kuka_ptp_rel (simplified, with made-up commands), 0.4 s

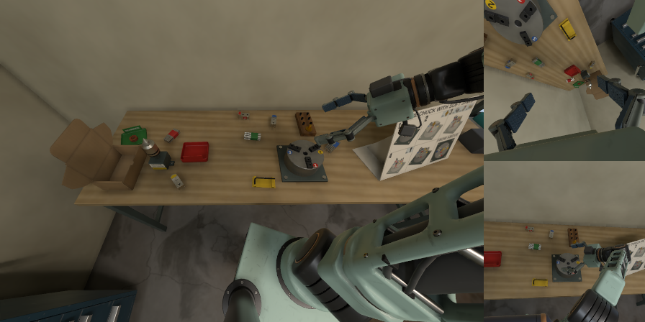R joints 27 3 3 117 42 82 58, 388 46 1183, 5 71 -71, -99 10 3, 138. Torso joints 393. Base. Camera -14 157 1516, 52 17 -84, 31 -95 0

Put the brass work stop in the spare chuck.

PTP_REL {A1 4.78, A2 5.88, A3 5.91, A4 -11.03, A5 -17.05, A6 -13.94, A7 -18.01}
